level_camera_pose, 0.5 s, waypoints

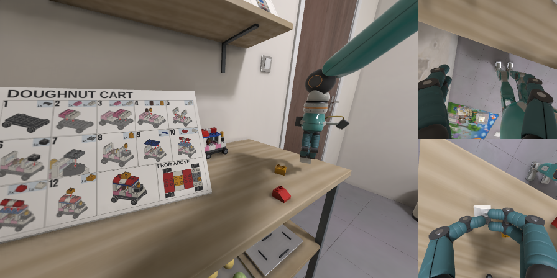R 327 183 443, 0 100 -1, -52 0 -85, 3, tips 0 -11 129, 12 9 131, -12 8 131. L -390 16 -122, -1 100 0, 69 1 72, 126, tips 0 75 145, 12 -74 147, -12 -74 147. Base. Head -46 15. Camera 238, 0 26 96, 100 0 0
R582546361500600499448500415003t500500500i500500500m500500500 L402504220499600500569501572126t500500500i500500500m500500500 B500500500 E500500

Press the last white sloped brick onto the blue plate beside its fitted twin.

R555537374500600499409500459000t500504498i500498499m500498499
